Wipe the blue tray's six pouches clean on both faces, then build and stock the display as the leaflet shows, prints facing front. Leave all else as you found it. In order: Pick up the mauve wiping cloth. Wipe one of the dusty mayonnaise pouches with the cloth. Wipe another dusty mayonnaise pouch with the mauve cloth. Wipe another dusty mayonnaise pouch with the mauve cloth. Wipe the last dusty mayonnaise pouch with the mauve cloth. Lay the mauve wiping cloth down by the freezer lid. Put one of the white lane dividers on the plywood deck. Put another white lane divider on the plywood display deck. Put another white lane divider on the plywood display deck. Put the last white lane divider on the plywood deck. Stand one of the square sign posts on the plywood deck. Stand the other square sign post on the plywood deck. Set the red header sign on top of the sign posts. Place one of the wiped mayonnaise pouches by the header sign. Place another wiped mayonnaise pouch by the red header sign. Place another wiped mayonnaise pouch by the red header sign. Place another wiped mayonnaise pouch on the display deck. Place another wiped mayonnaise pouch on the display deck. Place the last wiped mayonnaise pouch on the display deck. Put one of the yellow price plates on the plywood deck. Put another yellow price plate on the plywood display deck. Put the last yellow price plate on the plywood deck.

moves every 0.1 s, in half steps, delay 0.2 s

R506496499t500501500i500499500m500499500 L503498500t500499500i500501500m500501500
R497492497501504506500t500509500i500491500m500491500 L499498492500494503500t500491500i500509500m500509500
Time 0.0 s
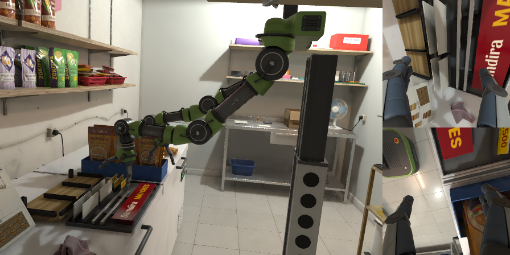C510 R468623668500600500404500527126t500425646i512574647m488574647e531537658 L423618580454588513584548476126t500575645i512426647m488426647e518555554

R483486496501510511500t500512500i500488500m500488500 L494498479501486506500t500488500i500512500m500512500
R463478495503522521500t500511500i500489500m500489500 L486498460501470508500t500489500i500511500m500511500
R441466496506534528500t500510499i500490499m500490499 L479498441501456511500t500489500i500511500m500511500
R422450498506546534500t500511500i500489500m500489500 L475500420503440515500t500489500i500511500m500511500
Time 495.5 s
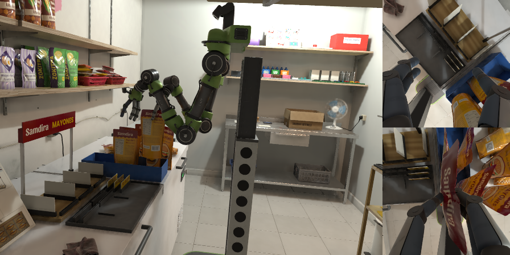C510 R452564689463593505511500599000t500490648i512503646m488505647e526577724 L424557634471593476438501579102t500561645i512441647m488441647e502575625

B500541501
B500546500
R505494497499500502500 B500550500
B500553500
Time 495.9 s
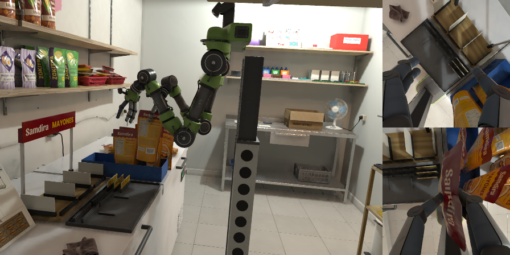C510 R449564672463593505511499599000t500491648i512504647m488505647e524577706 L422557617471593476438501579102t500561645i512441647m488441647e500575608

B499557501
R503492497 B499560501
B500563500
B500564500
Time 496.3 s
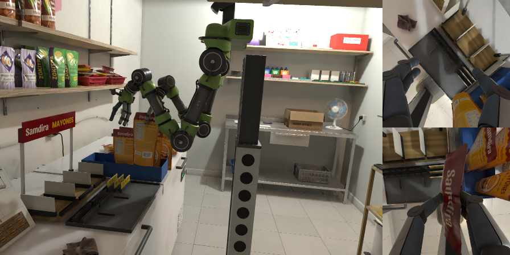C510 R447564648463593504511500599000t500492648i512504647m488505647e522577682 L419557593471593476438501578102t500561645i512441647m488441647e498575583

B500566501
B500567501
B500568500
B500568500
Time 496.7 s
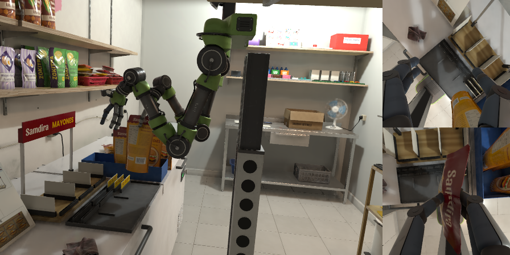C510 R443564619463593504511500599000t500492647i512505647m488505647e518577654 L416557564471593476438501578102t500561645i512441647m488441647e494575555

B500568501
B500567501
B500566500
B500564500
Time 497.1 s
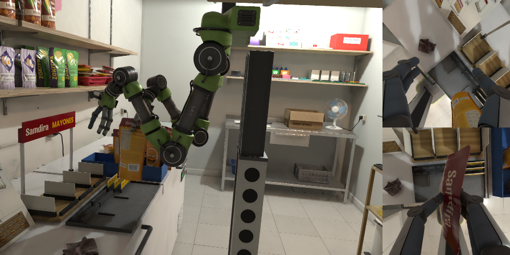C510 R440564590463593504511500599000t500492647i512505647m488505647e514577624 L413557535471593476438501578102t500561645i512441647m488441647e491575526

B500561501
B499558501
B499555500
B500551500
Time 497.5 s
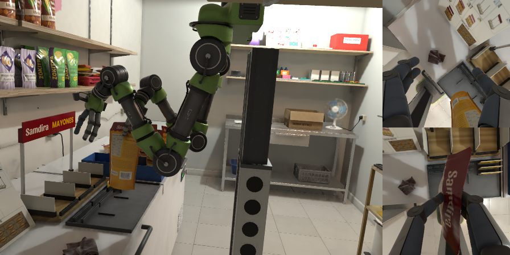C510 R436564562463593504511500599000t500492648i512505647m488505647e511577598 L409557507471593476438501578102t500561645i512441647m488441647e488575499

B500547500
B500542500
B500538500
B500533501
